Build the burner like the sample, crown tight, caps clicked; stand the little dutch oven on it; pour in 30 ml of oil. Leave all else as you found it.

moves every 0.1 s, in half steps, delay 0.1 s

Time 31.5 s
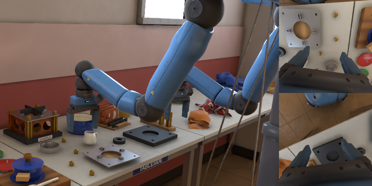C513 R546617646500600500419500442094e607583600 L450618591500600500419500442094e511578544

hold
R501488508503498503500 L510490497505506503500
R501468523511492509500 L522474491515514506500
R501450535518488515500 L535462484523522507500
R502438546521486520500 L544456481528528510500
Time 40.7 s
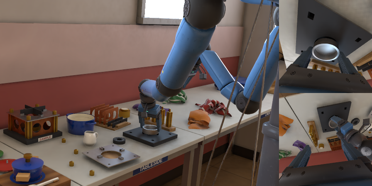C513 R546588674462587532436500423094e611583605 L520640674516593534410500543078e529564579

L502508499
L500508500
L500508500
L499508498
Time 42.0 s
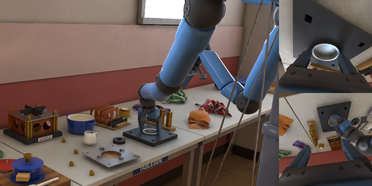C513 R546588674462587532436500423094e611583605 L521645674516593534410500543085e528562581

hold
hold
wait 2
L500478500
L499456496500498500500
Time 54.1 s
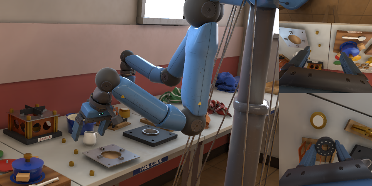C513 R485625745500600499599500488057e539573683 L460607544473591533423500436092e546588543

R503554579503464501500
R501552554503470501500
R500542532502480499500
R500524513500490500500
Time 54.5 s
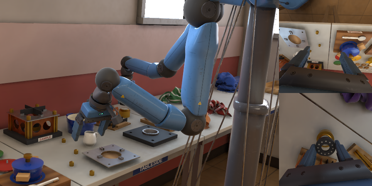C513 R485635755500600500600500507057e535566693 L460607544473591533423500436092e546588543

hold
R500498500
hold
hold
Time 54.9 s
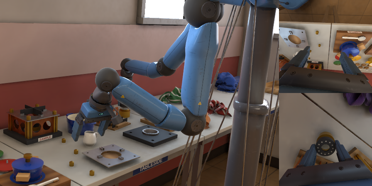C513 R485636755500600499600500508057e535566694 L460607544473591533423500436092e546588543

R501502497
R501506496
R501506496502500499500
R501506496
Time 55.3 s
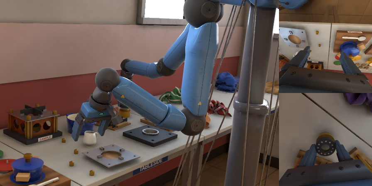C513 R486637755500600500600500508057e535566693 L460607544473591533423500436092e546588543

R500506494
R501506496
R501508497
R500508500
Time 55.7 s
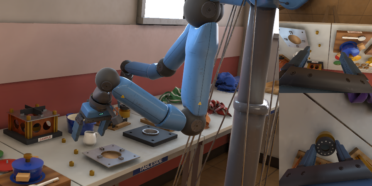C513 R486639754500600500600500508057e535567692 L460607544473591533423500436092e546588543

R500506500
R500506500
hold
R500498500
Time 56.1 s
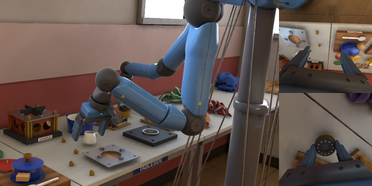C513 R486640754500600501600500508057e535566693 L460607544473591533423500436092e546588543

hold
R500498500
hold
hold
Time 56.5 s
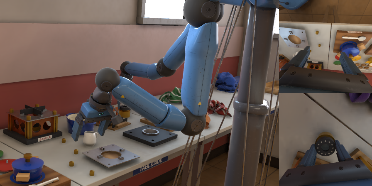C513 R486640754500600500600500508057e535566693 L460607544473591533423500436092e546588543

hold
R500500500500544500500
R500504500500588500500
R502504499500600500500
R503506497498600501500
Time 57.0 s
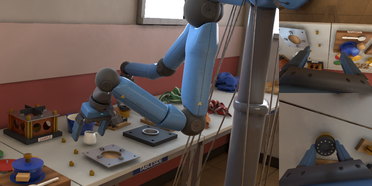C513 R485640754500600501590501457057e535566693 L460607544473591533423500436092e546588543

R501506497498602501500
R501506497498602501500
R501506497498600501500
R503506497498600501500
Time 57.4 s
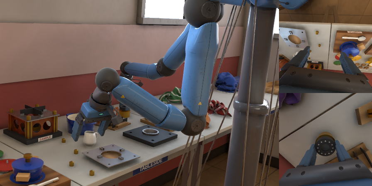C513 R485640754500600501534501406057e534566693 L460607544473591533423500436092e546588543

R503506497498602501500
R503506497498602501500
R503506497498602501500
R501506497501602502500
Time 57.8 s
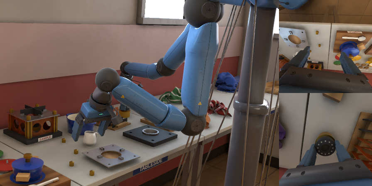C513 R485640754500600500457500410057e534566693 L460607544473591533423500436092e546588543

R501506497500600500500
R501506497498602501500
R501506497499602503500
R501506497501600502500
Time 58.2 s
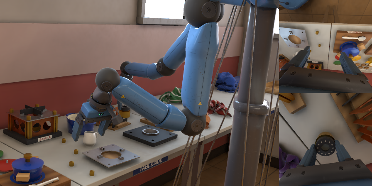C513 R486640754500600500403500475057e535566693 L460607544473591533423500436092e546588543

R501506497500600500500
R499506498500602500500
R499506498500602500500
R499506498501600502500
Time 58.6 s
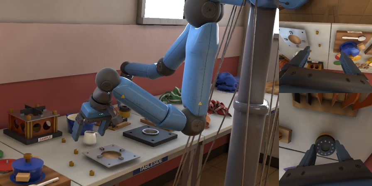C513 R486640754500600500413500550057e534566693 L460607544473591533423500436092e546588543

R499506498501602502500
R499506498500602500500
R499506498500602500500
R499506498500602500500
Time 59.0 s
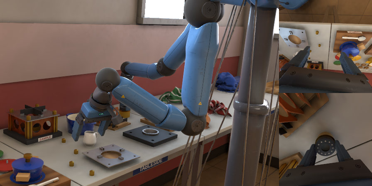C513 R486640754500600500474500597057e535566693 L460607544473591533423500436092e546588543

R497504499500602500500
R497502499500600500500
R500500500502600499500
R501498502502594499500
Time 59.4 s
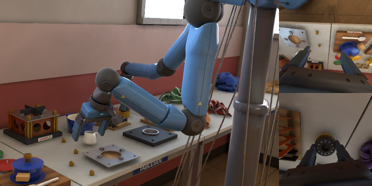C513 R485640754500600500541500591057e535567693 L460607544473591533423500436092e546588543

R500498500500558500500
R500498500500520500500
hold
hold
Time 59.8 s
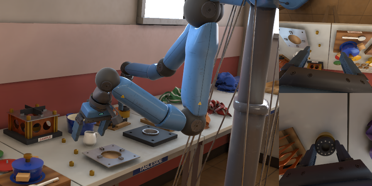C513 R485640754500600500563500577057e535567693 L460607544473591533423500436092e546588543

R500500500500500500510
hold
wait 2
R500500500500492500500
R500498500500454500500
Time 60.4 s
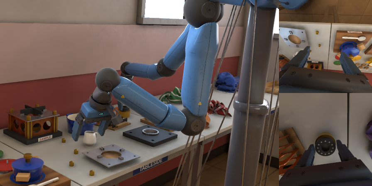C513 R485641754500600500563500578067e535566693 L460607544473591533423500436092e546588543

R502498499502412499500
R502500499502394499500
R500500500499392498500
R498498501499392498500
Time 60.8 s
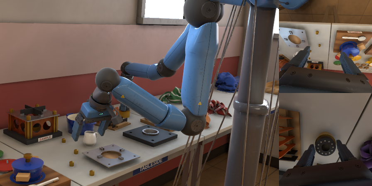C513 R486640754500600501492499600067e535566693 L460607544473591533423500436092e546588543

R500500500500392500500
R502500499500392500500
R502500499500392500500
R500500500500392500500
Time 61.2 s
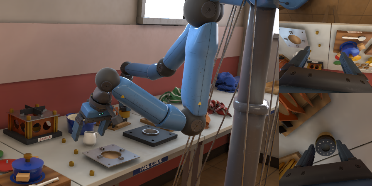C513 R486640754500600501421500561067e535567692 L460607544473591533423500436092e546588543

R500500500500392500500
R500498500500392500500
R500500500499392498500
R500500500499392498500
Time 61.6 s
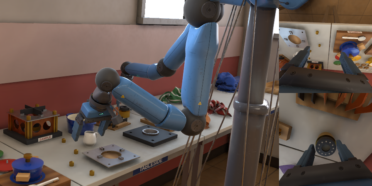C513 R486641754500600500402500482067e535566693 L460607544473591533423500436092e546588543

R500498500500392500500
R500498500500392500500
R502500499500392500500
R502500499500392500500
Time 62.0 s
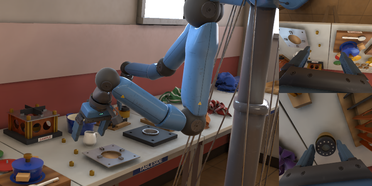C513 R485640754500600500438500421067e535566693 L460607544473591533423500436092e546588543

R500500500500392500500
R500500500502392499500
R499500498502392499500
R499500498500392500500
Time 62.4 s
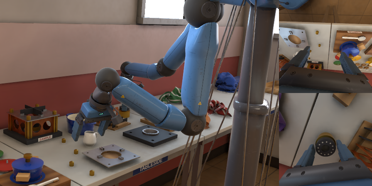C513 R486641754500600501517501401067e535567692 L460607544473591533423500436092e546588543

R500498500500392500500
R501498502500392500500
R500500500500392500500
R500500500500392500500
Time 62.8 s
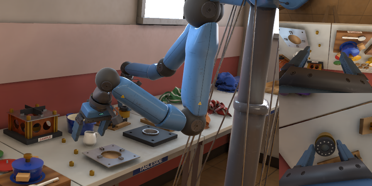C513 R485640754500600500584500446067e535566693 L460607544473591533423500436092e546588543

R502500499502392499500
R500498500502392499500
R499500498499400498500
R500498500500438500500
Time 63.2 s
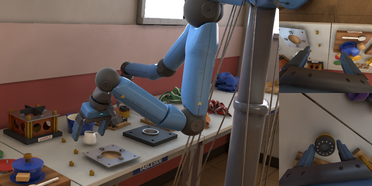C513 R485640754500600501597500525067e535566693 L460607544473591533423500436092e546588543

R500500500500478500500
hold
R500498500500502500460
R502498499500502500460
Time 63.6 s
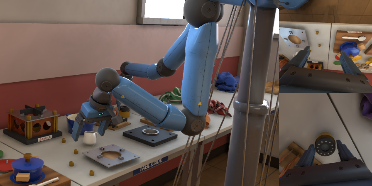C513 R485640754500600500591500542067e535566693 L460607544473591533423500436092e546588543

R502500499500500500460
R500500500500500500460
R500500500500500500490
R500500500500500500490
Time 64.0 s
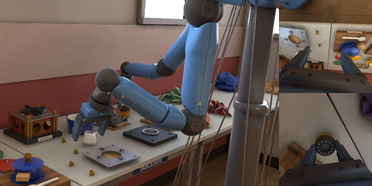C513 R486640754500600500591500542057e535566693 L460607544473591533423500436092e546588543

R500500500500500500490
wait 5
R500502500500546500500
R500504500500592500500
R500506500501606502500
R500508500501608502500
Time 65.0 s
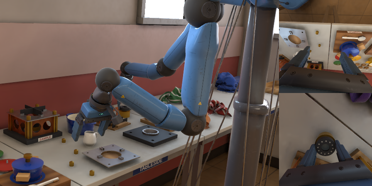C513 R485640754500600501598500478057e535566693 L460607544473591533423500436092e546588543

R500508500500608500500
R500508500500608500500
R502508499501608502500
R502508499501608502500
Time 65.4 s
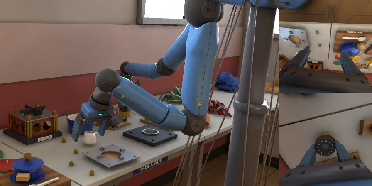C513 R485640754500600501558500419057e534566693 L460607544473591533423500436092e546588543

R502508499501610502500
R502508499500610500500
R502508499500608500500
R501508497500608500500
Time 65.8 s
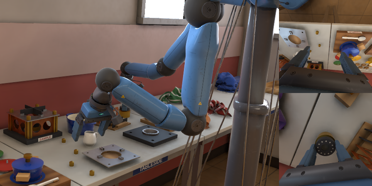C513 R485641754500600501469500405057e535566693 L460607544473591533423500436092e546588543

R501508497500608500500
R501508497500608500500
R501508497500610500500
R501508497498608501500
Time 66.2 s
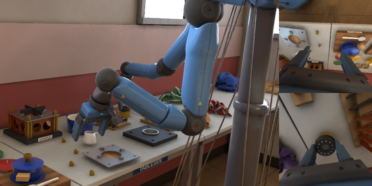C513 R486641754500600501409501459057e535566693 L460607544473591533423500436092e546588543

R499508498499608503500
R499508496501610502500
R499508496499608503500
R499506498499608503500
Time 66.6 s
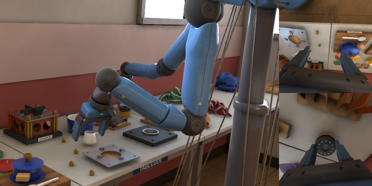C513 R486641754500600501405500530057e534566693 L460607544473591533423500436092e546588543

R499506498501608502500
R499506498501608502500
R499506498501610502500
R499506498501610502500
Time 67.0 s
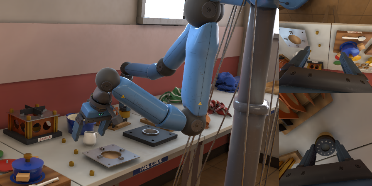C513 R486641754500600500468500595057e535566693 L460607544473591533423500436092e546588543

R500506500501608502500
R498504501501608502500
R498502501500608500500
R498500501500600500500
